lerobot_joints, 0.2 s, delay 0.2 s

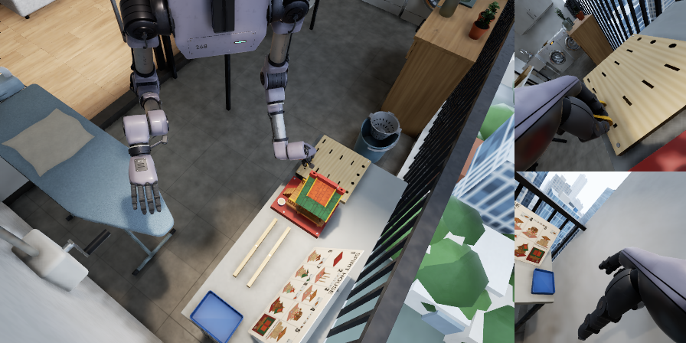R joints -20 8 135 0 -55 1, 419 -301 420, 39 -10 -91, 92 9 39, 96, tips 15 -12 123, 26 105 124, 5 106 125, -16 106 122, -40 102 103. L joints -12 -1 64 -31 -77 138, 193 365 52, 0 0 -100, 57 -82 0, 4, tips 15 -35 124, 21 -54 126, 5 -53 126, -11 -40 61, -27 -38 55. Torso joints 779. Base. Camera 952 -164 1381, -49 18 -85, 26 96 6
{"right_j1.pos": -20.1, "right_j2.pos": 8.1, "right_j3.pos": 135.0, "right_j4.pos": -0.1, "right_j5.pos": -54.9, "right_j6.pos": 0.5, "right_grip.pos": 100, "right_thumb_x.pos": 15.0, "right_thumb_y.pos": -12.1, "right_thumb_z.pos": 123.1, "right_index_x.pos": 25.9, "right_index_y.pos": 105.5, "right_index_z.pos": 124.4, "right_middle_x.pos": 5.0, "right_middle_y.pos": 106.4, "right_middle_z.pos": 125.3, "right_ring_x.pos": -16.1, "right_ring_y.pos": 106.2, "right_ring_z.pos": 121.7, "right_little_x.pos": -39.7, "right_little_y.pos": 102.1, "right_little_z.pos": 103.2, "left_j1.pos": -12.1, "left_j2.pos": -0.7, "left_j3.pos": 63.7, "left_j4.pos": -31.1, "left_j5.pos": -77.0, "left_j6.pos": 138.4, "left_grip.pos": 4, "left_thumb_x.pos": 15.3, "left_thumb_y.pos": -35.4, "left_thumb_z.pos": 124.0, "left_index_x.pos": 21.1, "left_index_y.pos": -54.4, "left_index_z.pos": 125.8, "left_middle_x.pos": 5.0, "left_middle_y.pos": -53.4, "left_middle_z.pos": 125.6, "left_ring_x.pos": -11.4, "left_ring_y.pos": -40.4, "left_ring_z.pos": 61.4, "left_little_x.pos": -27.1, "left_little_y.pos": -37.5, "left_little_z.pos": 55.5, "t1.pos": 778.8, "forward.pos": 0.0, "left.pos": 0.0, "turn_left.pos": 0.0}

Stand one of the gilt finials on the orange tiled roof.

{"right_j1.pos": -20.1, "right_j2.pos": 8.1, "right_j3.pos": 135.0, "right_j4.pos": -0.2, "right_j5.pos": -54.9, "right_j6.pos": 0.5, "right_grip.pos": 100, "right_thumb_x.pos": 15.0, "right_thumb_y.pos": -12.0, "right_thumb_z.pos": 123.1, "right_index_x.pos": 25.9, "right_index_y.pos": 105.4, "right_index_z.pos": 124.4, "right_middle_x.pos": 5.0, "right_middle_y.pos": 106.3, "right_middle_z.pos": 125.3, "right_ring_x.pos": -16.1, "right_ring_y.pos": 106.2, "right_ring_z.pos": 121.8, "right_little_x.pos": -39.7, "right_little_y.pos": 102.0, "right_little_z.pos": 103.2, "left_j1.pos": -26.0, "left_j2.pos": -1.9, "left_j3.pos": 87.9, "left_j4.pos": -41.5, "left_j5.pos": -71.3, "left_j6.pos": 112.5, "left_grip.pos": 0, "left_thumb_x.pos": 16.2, "left_thumb_y.pos": -45.8, "left_thumb_z.pos": 121.1, "left_index_x.pos": 20.1, "left_index_y.pos": -47.9, "left_index_z.pos": 123.6, "left_middle_x.pos": 5.0, "left_middle_y.pos": -47.8, "left_middle_z.pos": 122.9, "left_ring_x.pos": -11.5, "left_ring_y.pos": -41.5, "left_ring_z.pos": 57.1, "left_little_x.pos": -27.1, "left_little_y.pos": -38.6, "left_little_z.pos": 52.5, "t1.pos": 778.8, "forward.pos": 0.0, "left.pos": 0.0, "turn_left.pos": 0.0}
